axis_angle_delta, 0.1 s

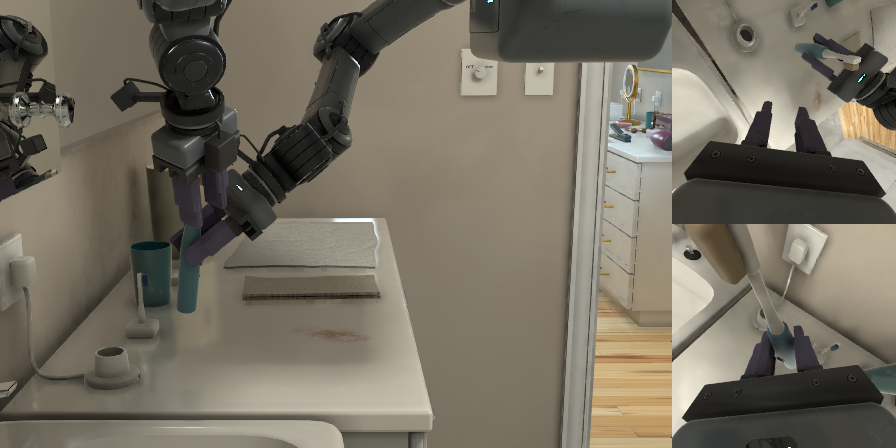R 474 -85 162, 75 29 -59, 57 -74 36, 28. L 426 62 250, 3 -49 -87, -55 -74 39, 34. Base. Camera 255 1077 446, 1 -98 -21, -100 -1 -1

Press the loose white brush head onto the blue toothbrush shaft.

right position: 2.7 -1.1 -0.2; rotation: 0.87 0.48 0.05 9.1; gripper: 0.0
left position: -0.9 2.1 -0.1; rotation: -0.17 -0.94 -0.29 8.7
base: 0.0 0.0 0.0
